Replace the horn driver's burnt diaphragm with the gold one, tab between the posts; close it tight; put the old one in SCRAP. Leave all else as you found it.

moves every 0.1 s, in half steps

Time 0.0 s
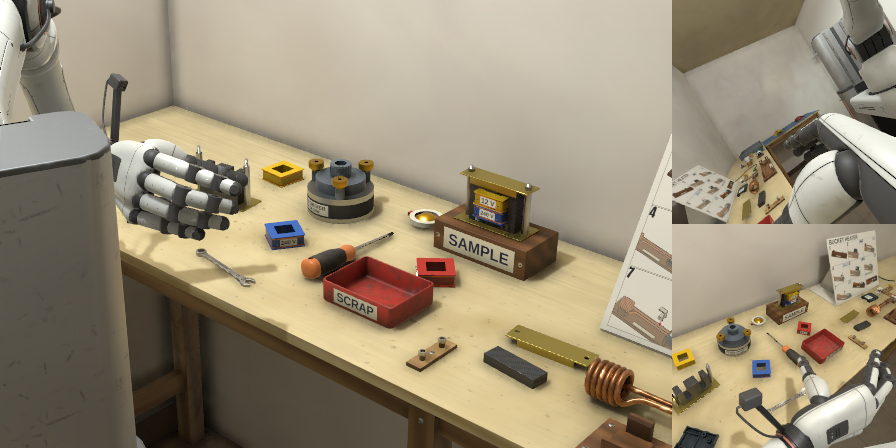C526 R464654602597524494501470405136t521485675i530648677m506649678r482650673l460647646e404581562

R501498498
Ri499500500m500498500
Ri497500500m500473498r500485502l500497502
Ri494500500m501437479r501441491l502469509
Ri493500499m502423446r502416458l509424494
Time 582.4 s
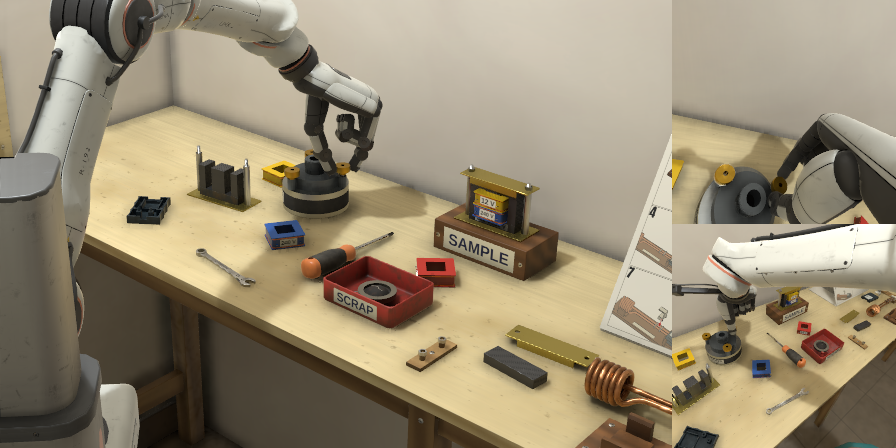C526 R503678678500600500594500535009t520545676i522588677m510564589r486561580l469559572e431586571

R498496499500458500500t500499500i500501500
R499496497500442500500t500498500i500502500
R501494496502444501500t500498500i500502500
R501494496502450501500t500498500i500502500
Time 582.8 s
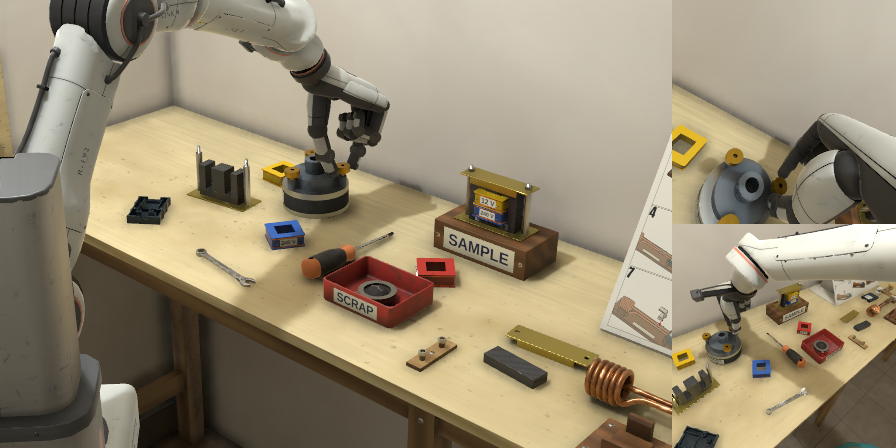C526 R503677678500600499575501566013t520543676i522590678m510564589r486561580l469559572e433584566

R501496496502454501500t501497500m500498504r500499502l501498503
R501496498502456501500t501497500i500502500m500499506r500495505l500498505
R501496496502456501500m499499511r500497508l501497508
R501498498502456501500r500499505l501498507
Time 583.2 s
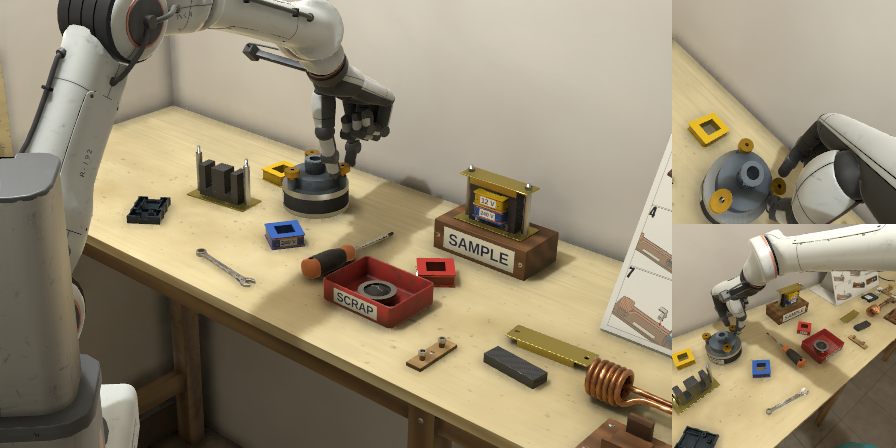C526 R503677678501600499548501588017t521540676i522593678m509562595r486557585l469557577e436584564

R501498498502454501500i499501500r500500503l500500504
R499498497501452503500m500500503r500500503l500500502
R499498497501448503500m500500503l500500503
R499498497501444503500m500500503r500500503
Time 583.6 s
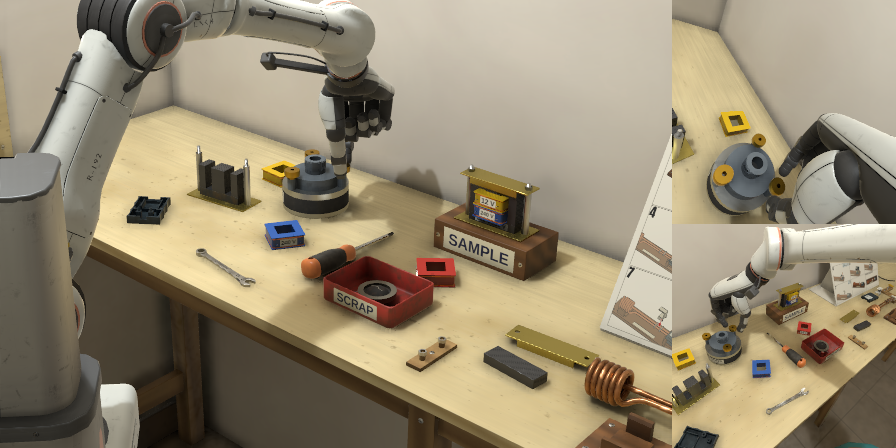C526 R503677678501600499513501599017t521540676i521595678m509562602r486557590l469556582e441587565

R499498497501440503500m500500503r500500503l501500502
R499498497501438503500m500500503r500500503
R499500497499438502500
R499502497499450502500
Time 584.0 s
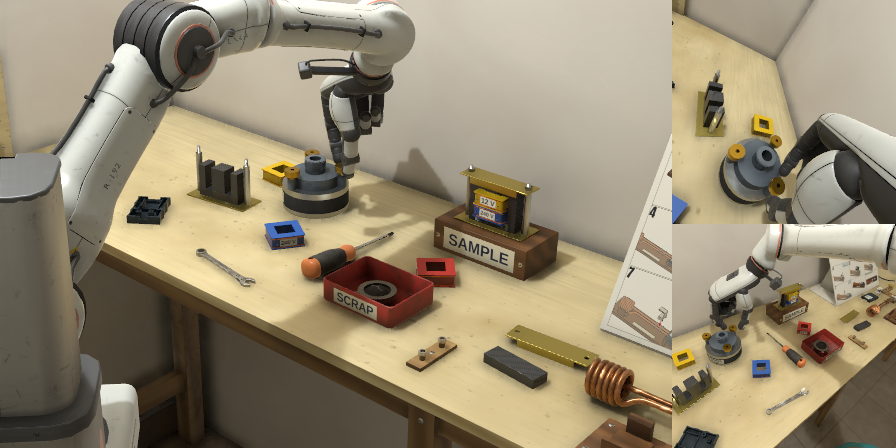C526 R503677678501600500468500595017t521539676i521595678m509561605r486557593l470556584e450595571

R497504497499464502500
R497502497499482502500
R499498497499494502500
hold
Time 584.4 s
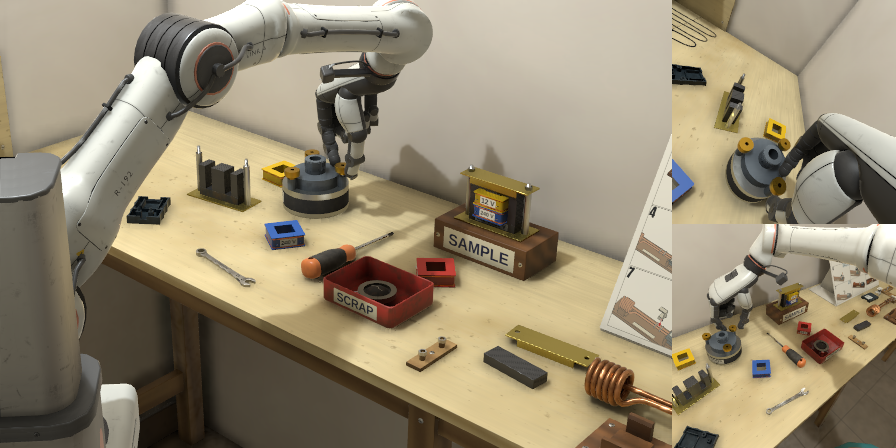C526 R503677678501600500452500588017t521539676i521595678m509561605r486557593l470556584e454600574

hold
R497498497
hold
Rt500504500i500496500
hold
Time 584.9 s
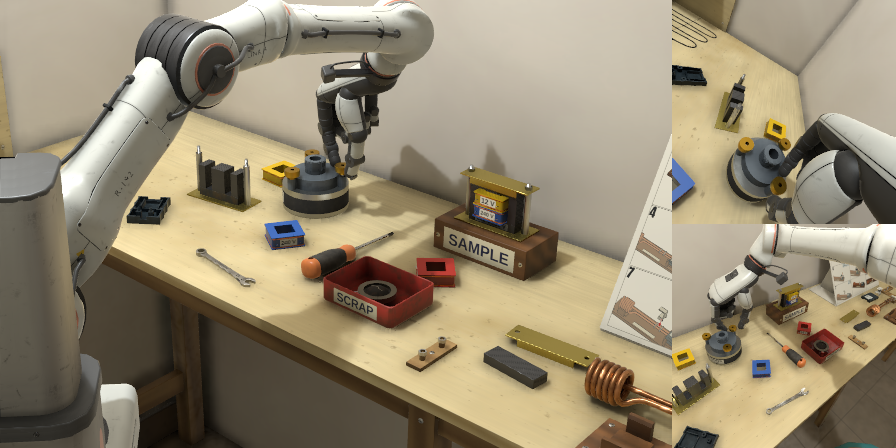C526 R503678678500600500452500588015t521541676i521593678m509561605r486557593l470556584e454601574

R498498499500502500500i500496500
Rt500503500i500496500
R499498497500502500500t500503500i500496500
Rt500498500i500495500
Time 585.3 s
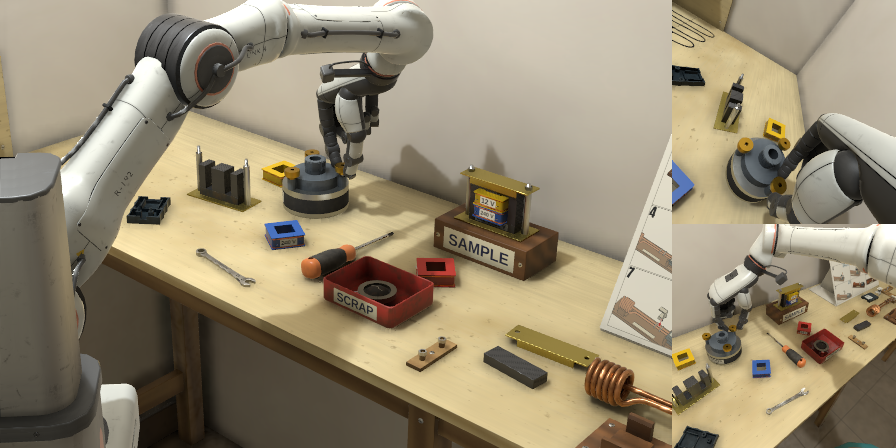C526 R503678678500600500454500589010t521544676i522589678m509561605r486557593l470556584e454600574

R499496497500508500500t500499500i500499500
R499498497500522500500t501504499i501495499m500500499r500500499l500500499
R499498497500540500500t501510498i501491497m500500495r500500496l500500496
R499496497502560501500t501512497i501489496l501501496
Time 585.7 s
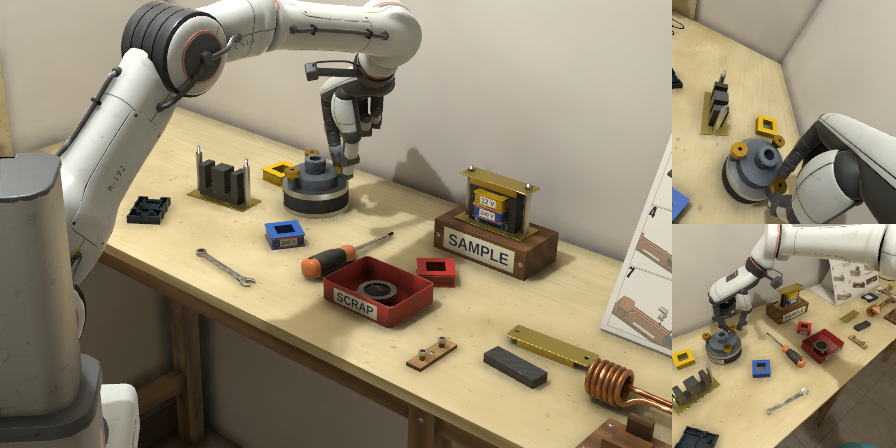C526 R503678678499600499474500597008t521545676i522587678m509562602r486557591l470556582e451596572

R499496497503570499500m500500495r500500496l501501496
R499494497501566498500t502511497m500500495r500500496l501501497
R499494497501558498500r500500496l501501497
R499496497501554498500m500500496r500501496l500501497
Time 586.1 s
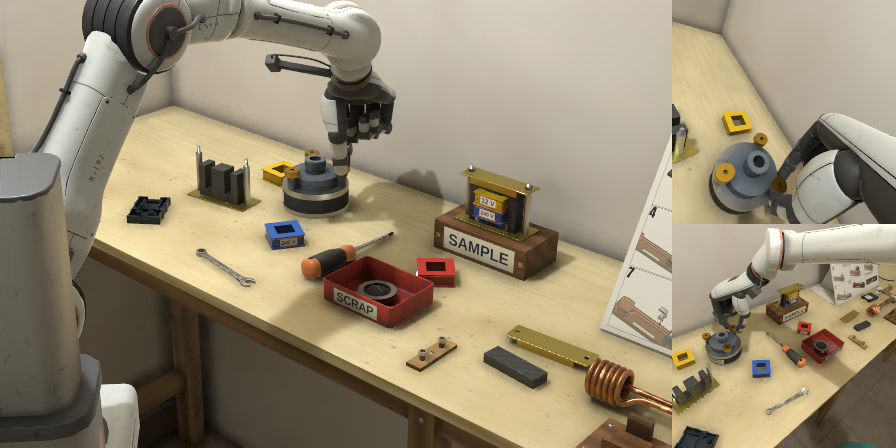C526 R503678678498600500522501598008t521546676i522587677m509562597r486557586l470558578e442587565

R499494497501552498500i502490497m500500496r499501496l500501497
R499494497501546498500
R498496499501544498500m500500496r499501496l500501497
R496496499499544497500m500501496l500501497
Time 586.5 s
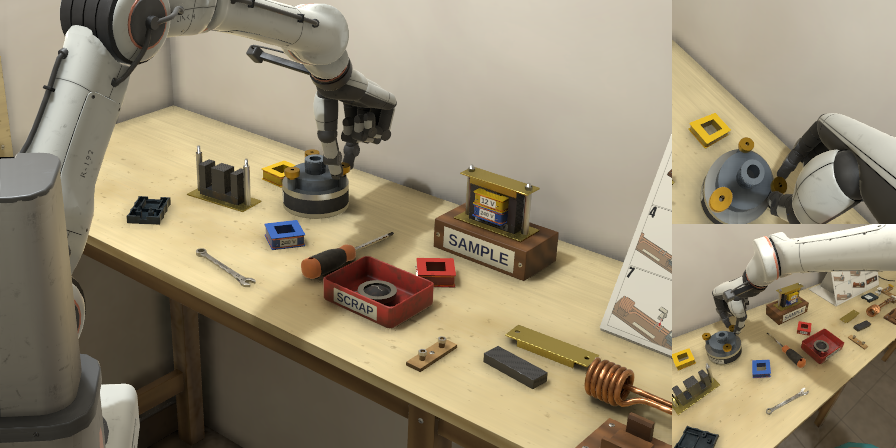C526 R503678678498600500555501584008t521546676i523587677m509562592r486558582l469559574e436584564

R496496499499546497500
R496496499499546497500m500502498r500502499
R498496499499546497500
R498496499498548499500
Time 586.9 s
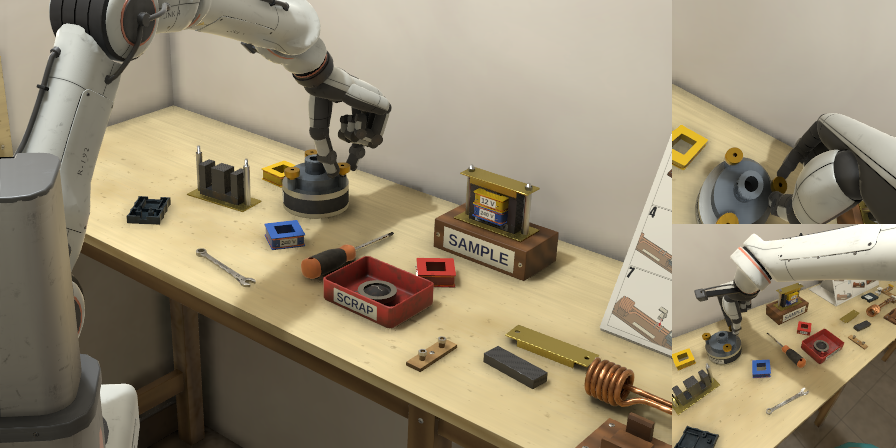C526 R503678678499600500580501560009t520546676i523587677m510564589r486560580l469559573e433584565

R498496499498550499500r500502499
R498496499499546497500
R498496499499536497500
R498496499499522497500
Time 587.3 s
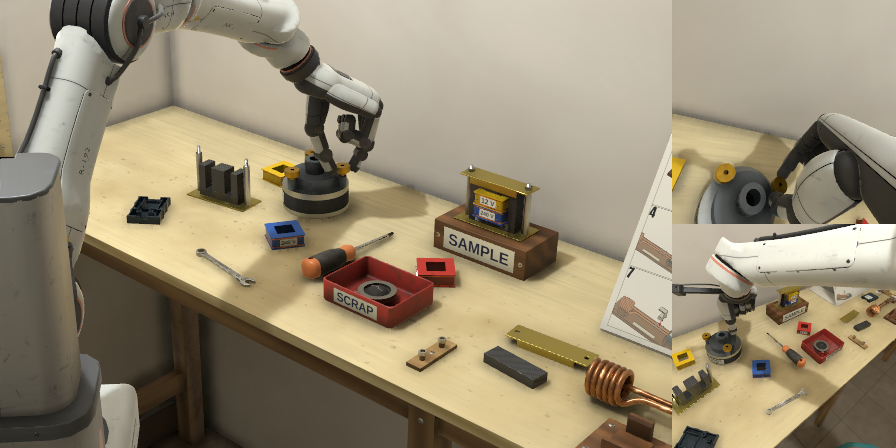C526 R503678678500600501594500533009t520546676i523587677m510564589r486561579l469559572e431586570

hold
hold
R498496499500492500500t504509498i501491498
R498496499500480500500t501504499i500496499
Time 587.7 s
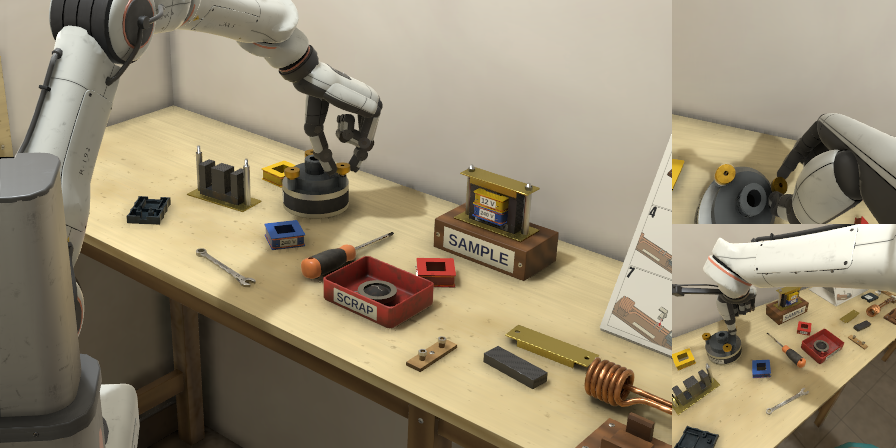C526 R503678678500600500594500535009t520546676i522588678m510564589r486561579l469559572e431586571

R499494497500460500500t500499500i500501500
R499494497500444500500
R501494498502442501500t500498500i501501500
R501494498502448501500t499498500i500501500
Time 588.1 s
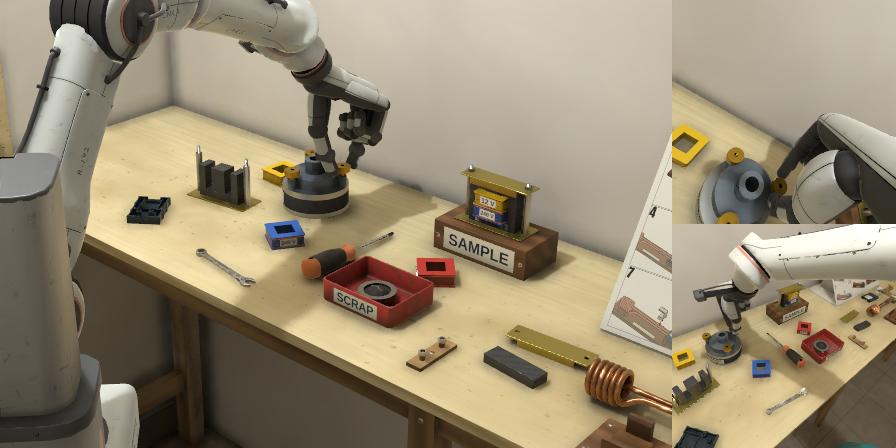C526 R503677678500600499573501569012t520543676i523589678m510564589r486561579l469559572e433584566

R501496496502452501500t500498500i500502500
R501496496502454501500t500498500
R501496496502456501500t500497500i499502500m500501504r500500504l500500503
R501498498502456501500t501497500i499502500m500498509r500499506l500499505
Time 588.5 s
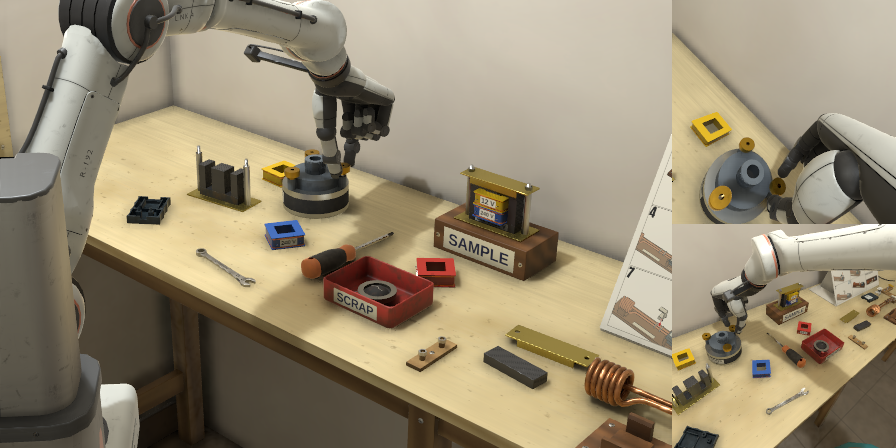C526 R503677678501600499545500589016t520541676i522592678m510565592r486561582l469559574e436584564

R499498497501454503500i499502500m499499508r500495507l500498505
R499500497501452503500m499496507r500497508l501497507
R499498497501450503500m499498506r499500505l501499504
R499498497501446503500m500498505r500501505
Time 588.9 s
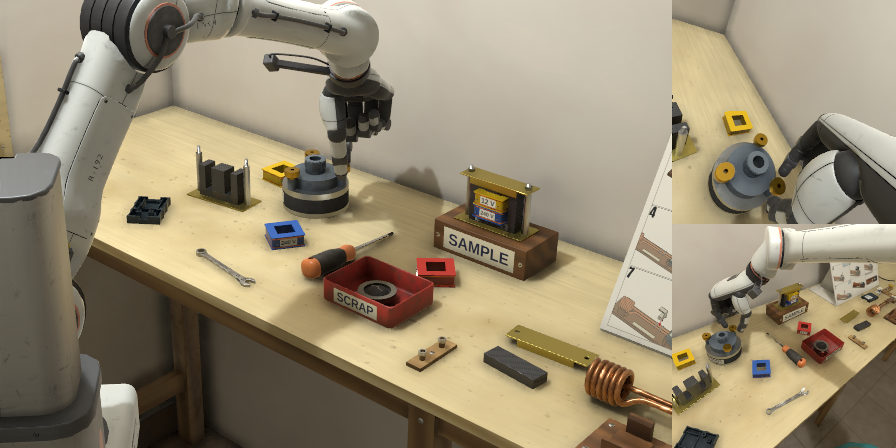C526 R503677678501600499509501600017t521539676i522594678m509560601r486558590l469557581e441587565

R499498497501440503500m500500503r500500503l500500502
R499500497501438503500m500501503
R499500497499436502500r500499502
R497500497499448502500l501499502
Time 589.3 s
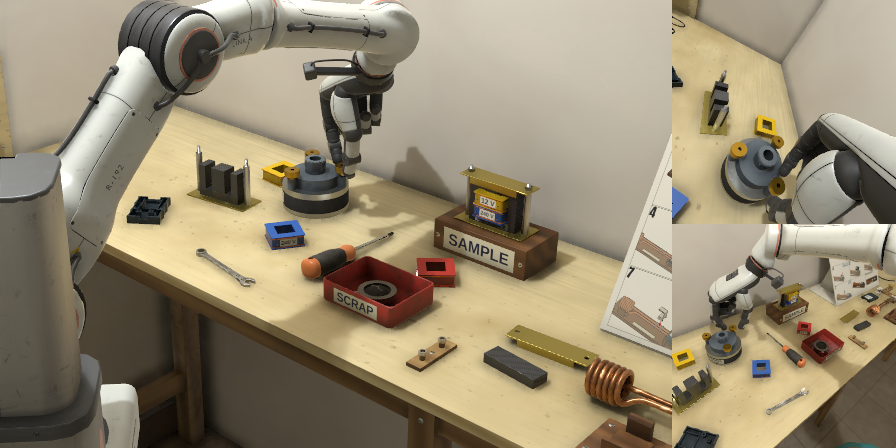C526 R503677678501600500463500593017t521539676i522594678m509561604r486557593l469556583e450595571

R497502497499464502500m500501501
R499502497499482502500m500501501
R499500497499494504500
hold
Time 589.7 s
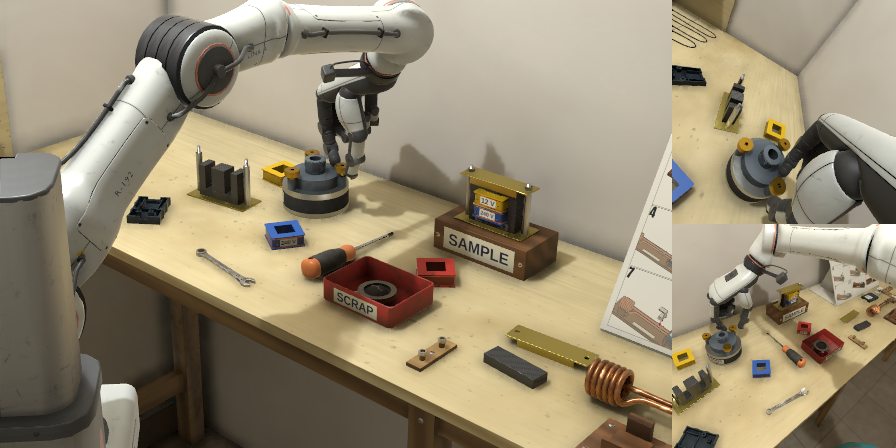C526 R503678678500600500452500588017t521539676i522594678m509562605r486557594l470555584e454601575

hold
hold
Rt500503501i500496500
R497498497500502500500
Rt500504500i500496500
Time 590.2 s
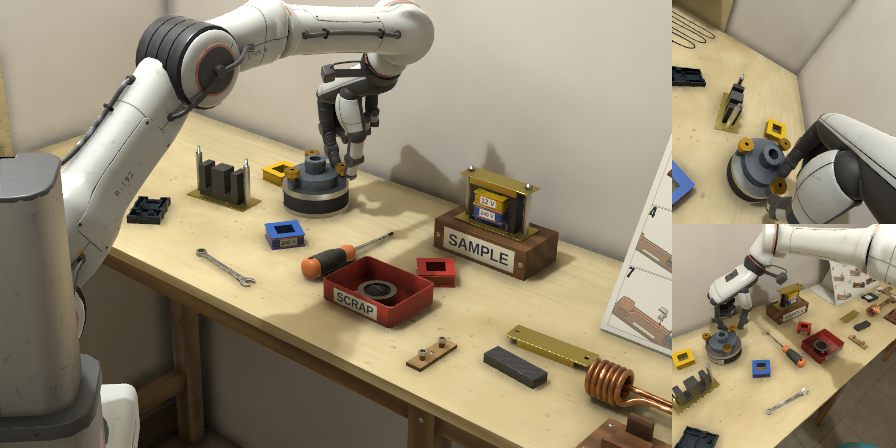C526 R503678678499600500453500588014t521542677i522591678m509562605r486557594l470555584e455601575

Rt500505500i500495500
R499498497501504498500t500505500
R499498497500518500500i500495500
R499498497500534500500t500502499i500497499
